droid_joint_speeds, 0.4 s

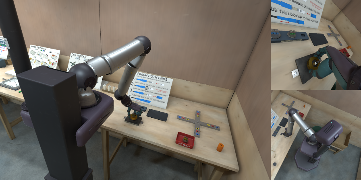R joints 23 76 19 110 43 -53 -15, 461 -92 46, 1 1 -100, 64 -77 0, 46, tips 17 15 124, 23 76 125, 5 75 125, -10 43 56, -22 42 51. Torso joints 906. Base. Camera -402 -387 786, 82 28 -50, 36 -93 7

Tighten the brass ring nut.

[0.03, 0.21, 0.38, -0.70, 1.66, -0.52, 0.29, 0.68, -0.003, 0.000, 0.000, 0.000, 0.000, 0.000, 0.000, 0.000, 0.000, 0.000, 0.000, 0.000, 0.000, 0.000, 0.000, 0.002, 0.000, 0.000, 0.000]
